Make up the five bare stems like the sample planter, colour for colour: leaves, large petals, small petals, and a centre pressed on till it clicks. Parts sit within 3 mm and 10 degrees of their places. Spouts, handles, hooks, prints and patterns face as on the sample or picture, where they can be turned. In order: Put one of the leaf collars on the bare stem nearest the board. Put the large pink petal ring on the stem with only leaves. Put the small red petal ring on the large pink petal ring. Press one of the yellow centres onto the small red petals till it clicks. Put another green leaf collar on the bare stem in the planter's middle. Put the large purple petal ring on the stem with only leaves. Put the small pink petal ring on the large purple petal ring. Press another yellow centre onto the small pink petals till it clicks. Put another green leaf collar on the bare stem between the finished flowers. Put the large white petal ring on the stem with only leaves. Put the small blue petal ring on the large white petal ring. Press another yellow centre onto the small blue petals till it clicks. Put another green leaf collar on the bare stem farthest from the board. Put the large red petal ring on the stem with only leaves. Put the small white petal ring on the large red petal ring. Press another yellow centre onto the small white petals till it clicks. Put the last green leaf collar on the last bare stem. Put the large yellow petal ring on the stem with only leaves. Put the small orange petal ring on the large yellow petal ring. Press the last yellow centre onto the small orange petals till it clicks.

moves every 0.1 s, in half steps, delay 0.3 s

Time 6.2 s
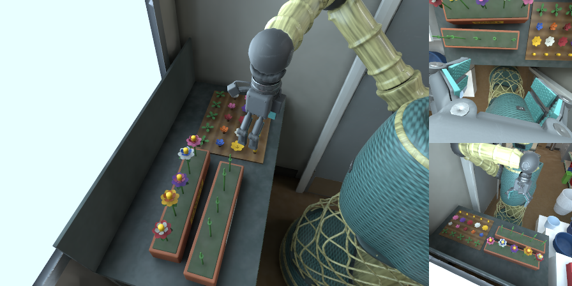C551 R526629365501600499551500586112e588582467

hold
R500496500
R500486500e500488500
R501474498e500472500
R501464498e500462500
R501454498e501458498
R500450500e501456498
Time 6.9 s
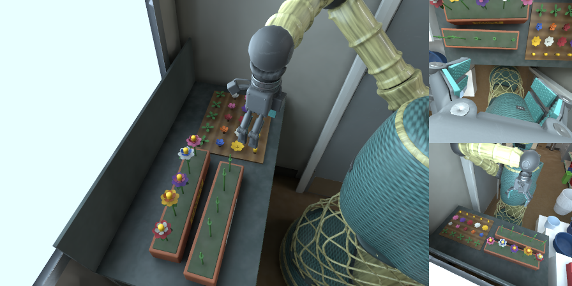C551 R526627365501600499551500586112e588581467

R500452500e500456500
R500454500e500456500
R500458500e500458500
R500458500e500458500
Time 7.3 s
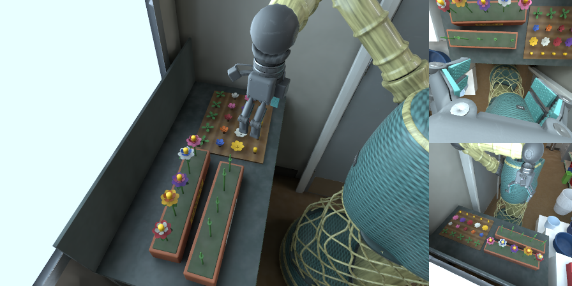C551 R526617365501600499551500586112e589572467

R500460500e500458500
R501460498e500460500
R501460498e500460500
R500460500e500460500
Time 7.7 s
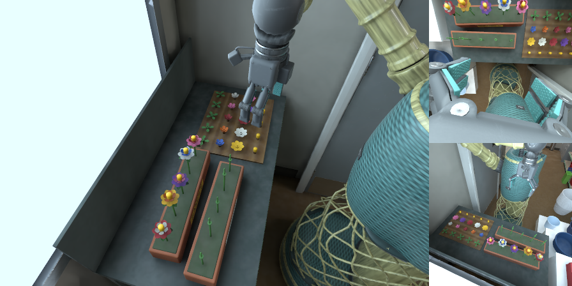C551 R526607365501600499551500586112e589562467

R500462500e500460500
R500462500e500460500
R500460500e500460500
R500462500e499462502
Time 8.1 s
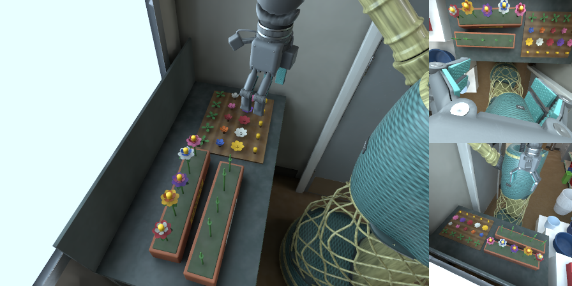C551 R526598365501600499551500586112e589553467

R501474498e497464503
R501488498
R500496500
hold
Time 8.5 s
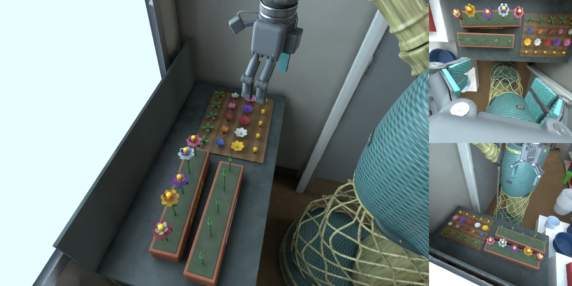C551 R526590365501600499551500586112e589544467

hold
hold
hold
B499500503
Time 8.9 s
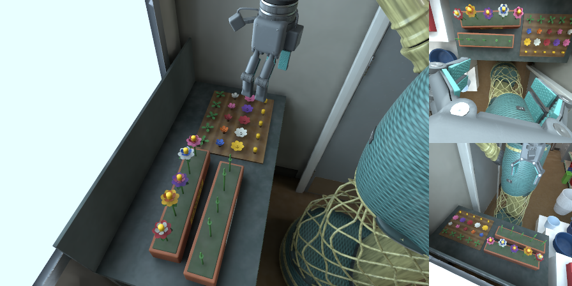C551 R526590365501600499551500586112e588542467

B497500512
B495500524
R500500494 B492500535
B490500545
B488499555
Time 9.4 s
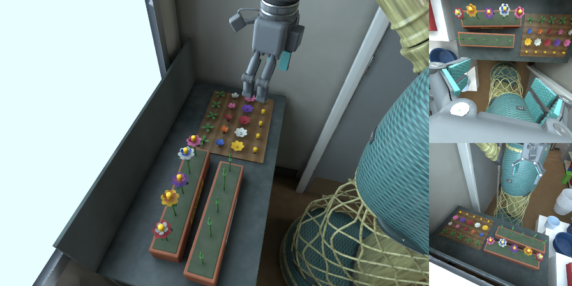C551 R526589363501600499549500587112e587542466

B486499563
R501500496 B484499568
B483499572
R503498499 B483499576
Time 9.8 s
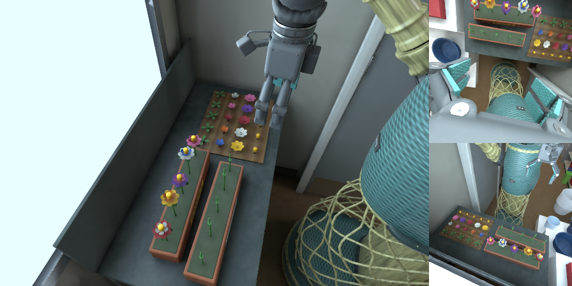C551 R530589343501600499537500593112e576542453

B483499577
B483499576
B483499573
B484499568
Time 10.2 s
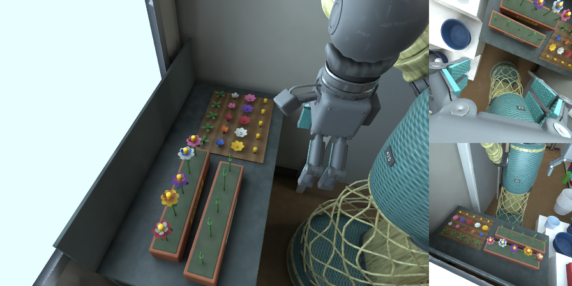C551 R542589311501600500516500599112e563542429

B486499562
B488499555
R497500501 B490499545
B492499535
